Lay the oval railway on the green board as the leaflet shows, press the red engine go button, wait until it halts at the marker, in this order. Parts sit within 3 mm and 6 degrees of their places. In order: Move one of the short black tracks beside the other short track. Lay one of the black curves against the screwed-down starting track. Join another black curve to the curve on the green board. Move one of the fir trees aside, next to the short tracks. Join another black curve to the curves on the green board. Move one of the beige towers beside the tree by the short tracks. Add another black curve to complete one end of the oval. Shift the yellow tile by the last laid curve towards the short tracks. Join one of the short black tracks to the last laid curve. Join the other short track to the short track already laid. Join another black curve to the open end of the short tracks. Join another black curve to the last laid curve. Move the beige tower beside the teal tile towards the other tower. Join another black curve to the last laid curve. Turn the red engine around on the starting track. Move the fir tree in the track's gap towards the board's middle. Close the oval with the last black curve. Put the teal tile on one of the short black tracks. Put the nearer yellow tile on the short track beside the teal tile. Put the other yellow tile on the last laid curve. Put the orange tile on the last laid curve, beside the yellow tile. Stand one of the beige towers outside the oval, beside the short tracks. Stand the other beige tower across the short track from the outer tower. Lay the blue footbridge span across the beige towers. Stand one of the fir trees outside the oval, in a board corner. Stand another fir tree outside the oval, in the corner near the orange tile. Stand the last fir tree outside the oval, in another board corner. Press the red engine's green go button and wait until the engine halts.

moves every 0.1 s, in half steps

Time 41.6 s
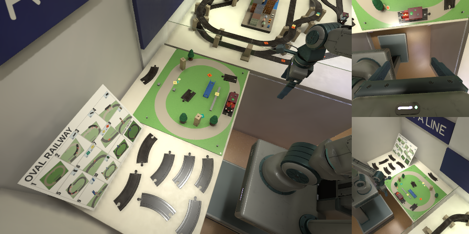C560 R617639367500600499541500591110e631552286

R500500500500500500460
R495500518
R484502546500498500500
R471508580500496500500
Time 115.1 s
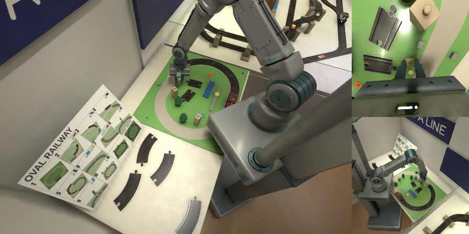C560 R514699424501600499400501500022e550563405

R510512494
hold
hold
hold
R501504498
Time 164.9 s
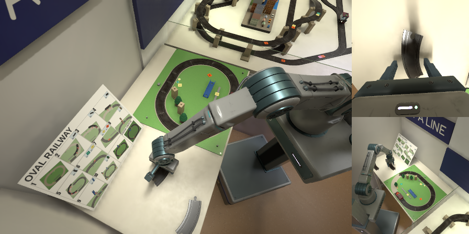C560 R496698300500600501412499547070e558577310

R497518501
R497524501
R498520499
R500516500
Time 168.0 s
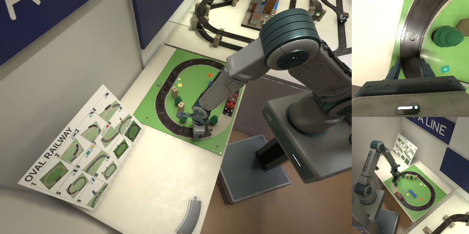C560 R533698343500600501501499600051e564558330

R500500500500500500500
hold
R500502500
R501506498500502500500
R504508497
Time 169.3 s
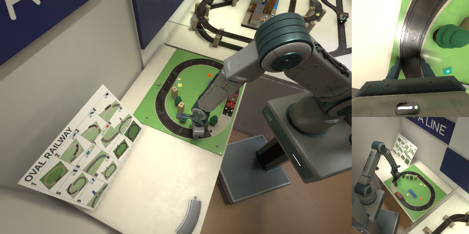C560 R533701343500600500502500600051e562560331

R500502500500500500513
hold
hold
hold
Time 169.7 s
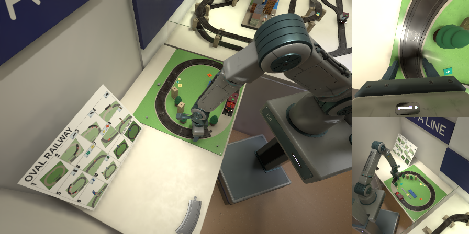C560 R533702343500600500502500600064e562561331

hold
hold
R502476501
R506448506500496500500e528460490
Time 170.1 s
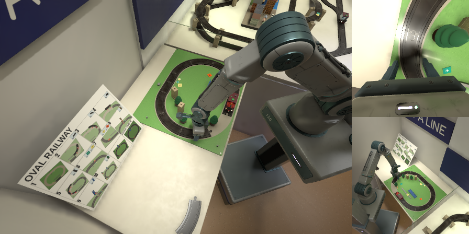C560 R533700343500600500502500600064e563560331

R522420519500484500500e549434501
R542410536500472500500e562424520
R563416556500460500500
R579430569500450500500
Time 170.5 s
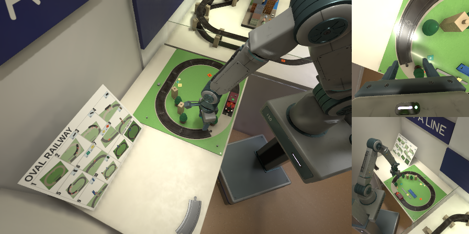C560 R543682351500600500480500598064e575545334

R590452578501442498500
R594470582501438498500
R598486584501436498500
R597498586500436500500
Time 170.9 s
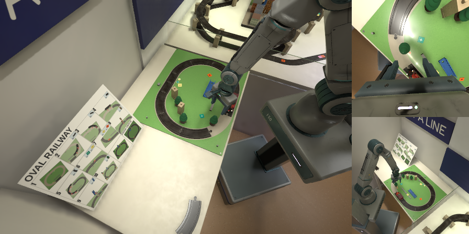C560 R562676368500600500441500580064e587536351

R597508586500436500500
R594514582500438500500
R584518572501444498500
R572524561501454498500
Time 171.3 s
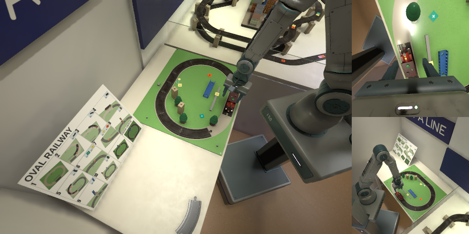C560 R579679383500600499413500550064e596535370

R548530542500468500500
R530532525500480500500
R512522511
hold
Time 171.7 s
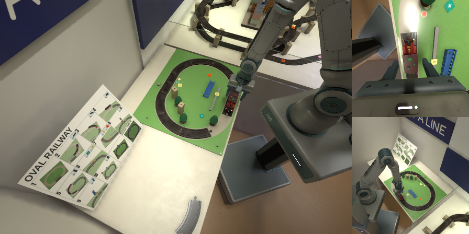C560 R585685388500600499408501538064e597539379

R500500500
hold
hold
R502512501
R503524499500502500500
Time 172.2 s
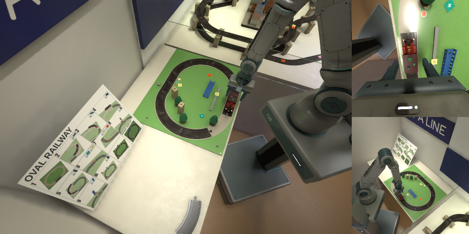C560 R585685388500600499408500539064e596539379

R503532499
R500532500
R500530500
R498528499
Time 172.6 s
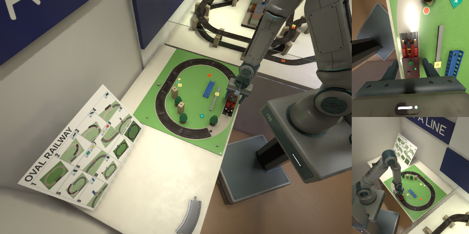C560 R585692388500600499408501539064e591545383

R498524499
R500520500
R502514501
R500508500
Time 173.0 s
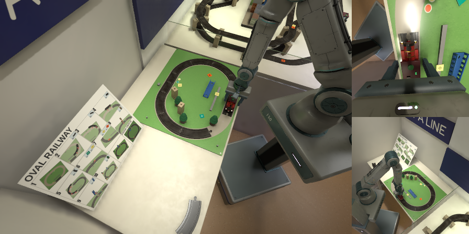C560 R585696388500600499408501539064e588549385

hold
hold
hold
R500500500500500500470
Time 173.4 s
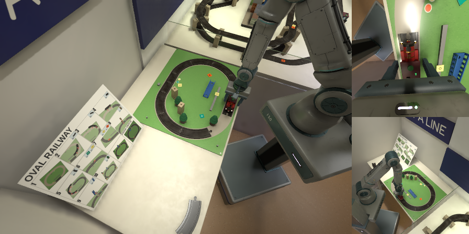C560 R585696388500600499408501539064e588549385

hold
hold
hold
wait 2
R500482500500510500500
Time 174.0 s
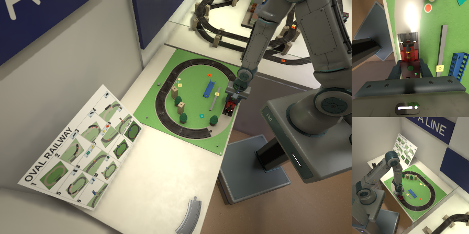C560 R585696388500600499408501540043e588549385

R499464502500522500500
R497462505500540500500
R494474506500556500500
R492486507500568500500
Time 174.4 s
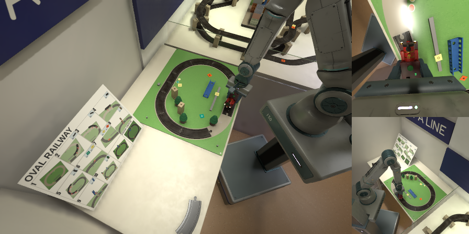C560 R584690389500600500425500566043e592544382

R492492507500572500500
R494496506500572500500
R494498506500572500500
R494498506500572500500
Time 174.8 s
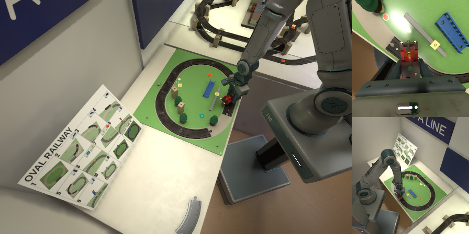C560 R583689390500600500467500594043e592543381

R494500506500572500500
R495500504500572500500
R498500504500572500500
R499500502499574502500
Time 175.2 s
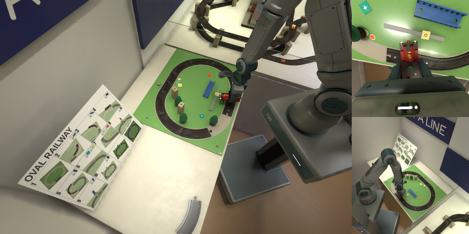C560 R582689391500600500511500599043e591543380

R499500502499574502500
R502500501500572500500
R501500498500570500500
R502500496500572500500
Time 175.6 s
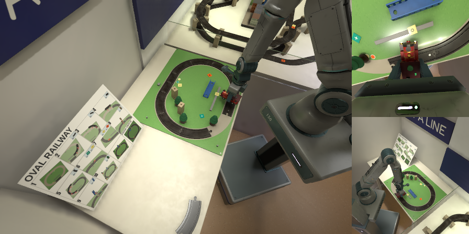C560 R582689391500600500563500577043e590544379

R504500497500572500500e490502490
R504502497498572499500
R505502496500572500500
R506502497500572500500
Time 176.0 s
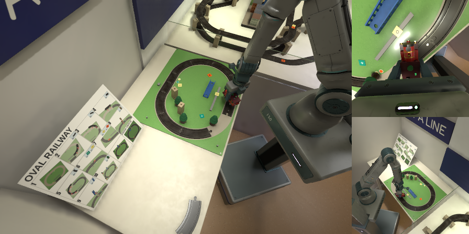C560 R583690390500600500593500536043e588544378

R509504496500572500500
R507506495500572500500
R506506494500570500500
R507506495500564500500
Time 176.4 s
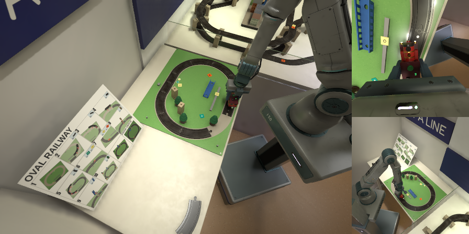C560 R584691389500600500599500487043e589545380

R507508495500554500500
R507514495500540500500e547516568
R504516497500528500500e548522571
hold
